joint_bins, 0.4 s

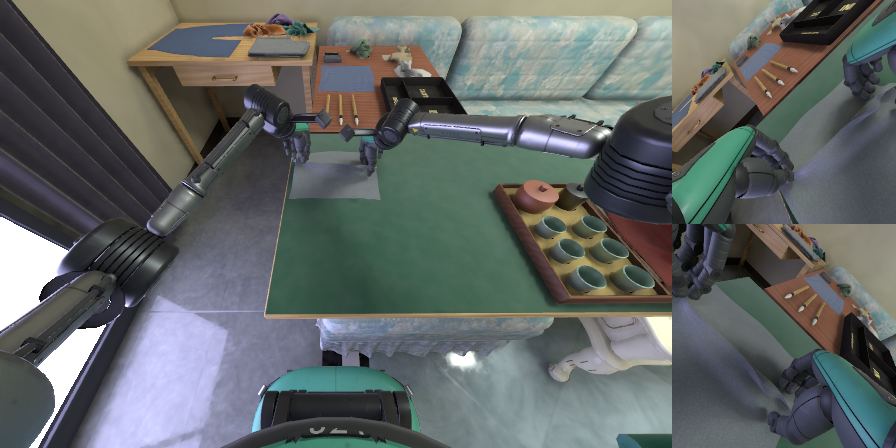R joints 101 25 -109 70 -113 43 -130, 692 -92 783, 0 0 -100, 98 18 0, 32, tips 15 23 124, 21 70 125, 4 70 125, -12 71 122, -28 73 110. L joints 65 17 -42 74 29 -72 24, 687 91 815, 0 0 -100, -98 17 0, 0, tips 16 -47 124, 21 -58 126, 4 -55 125, -13 -50 122, -28 -53 110. Torso joints 180. Base. Head 0 42. Camera 170 0 1214, 59 0 -81, 0 -100 0

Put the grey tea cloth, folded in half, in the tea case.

126 127 127 127 126 126 129 77 128 129 128 128 126 128 128 126 128 128 125 128 128 127 128 128 128 128 128 128 128 128 0 128 128 128 128 128 128 128 128 128 128 128 128 128 128 128 128 128 128 128 128 128
